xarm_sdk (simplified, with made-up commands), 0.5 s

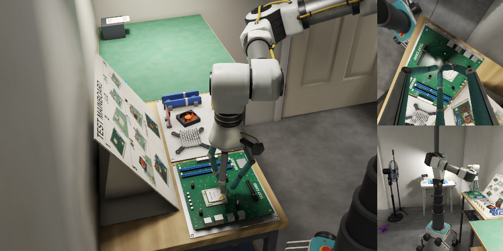R 382 219 40, 0 0 -100, 83 56 0, 10, tips 0 -13 199, 10 6 199, -10 5 199. Camera 211 796 681, 33 -73 -60, -92 -38 -6
arm.set_servo_cartesian([382.4, 219.3, 40.0, 179.9, -0.1, 124.4])
arm.set_gripper_position(50)
arm.move_thumb(0.0, -12.5, 198.9)
arm.move_index(9.6, 5.7, 199.2)
arm.move_middle(-9.7, 5.4, 199.3)

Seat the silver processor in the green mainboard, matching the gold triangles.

arm.set_servo_cartesian([382.5, 219.3, 40.1, 179.9, -0.1, 124.4])
arm.set_gripper_position(0)
arm.move_thumb(0.0, -4.5, 198.9)
arm.move_index(2.0, 0.8, 199.3)
arm.move_middle(-2.1, 1.5, 199.4)
